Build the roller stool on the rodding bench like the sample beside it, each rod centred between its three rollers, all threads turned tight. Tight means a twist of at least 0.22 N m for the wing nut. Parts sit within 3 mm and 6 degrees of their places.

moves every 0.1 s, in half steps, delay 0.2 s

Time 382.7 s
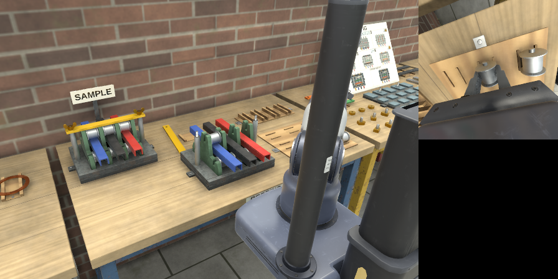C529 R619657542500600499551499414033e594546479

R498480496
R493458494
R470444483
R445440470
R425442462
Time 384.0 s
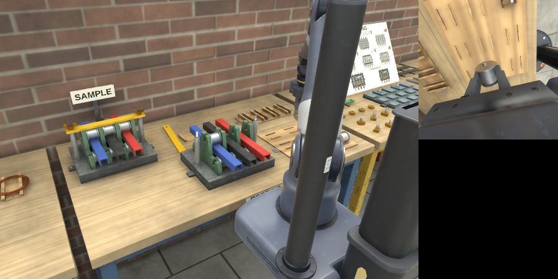C529 R583629523501600500551500414033e571522451

R413452454
R413452454
R413454454
R413456454
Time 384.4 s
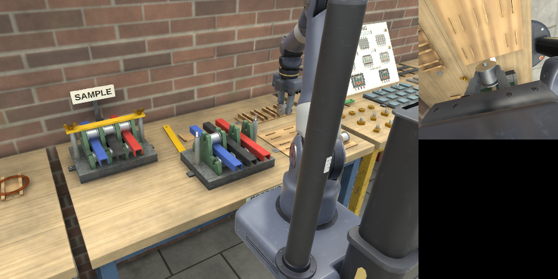C529 R566621514501600500551500414033e567518441

R411458455
R411462455
R409466456
R409476454
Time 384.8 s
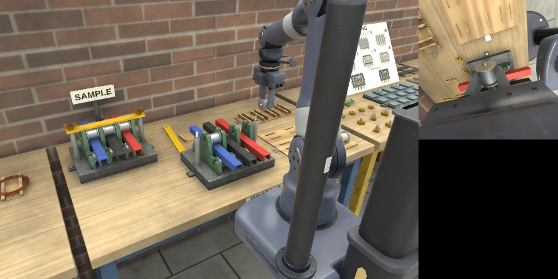C529 R547611504501600500551500414033e564515429

R406488453
R414508456
R427528465
R452542478
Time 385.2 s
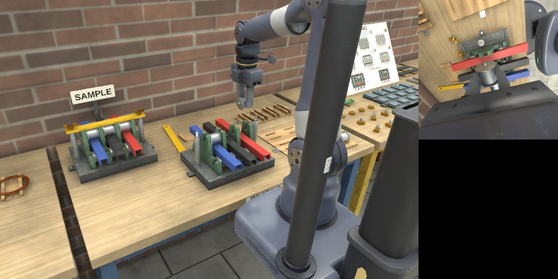C529 R527606493501600500551500414033e562514424

R474548487
R489542496
R496532500
R498516501
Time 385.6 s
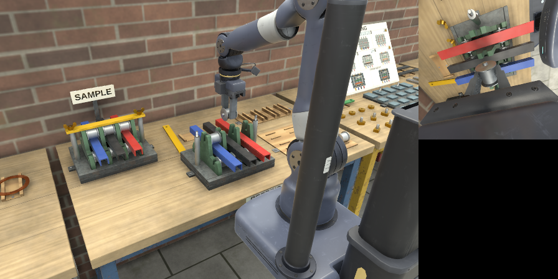C529 R515615488501600500551500414033e559515427

hold
hold
hold
hold
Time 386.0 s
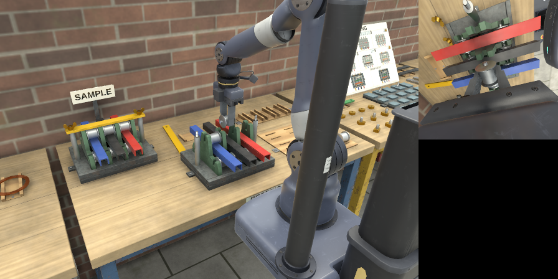C529 R515620487500600500551500414033e557515429

hold
R504498500
hold
R503498501
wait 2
R502502499
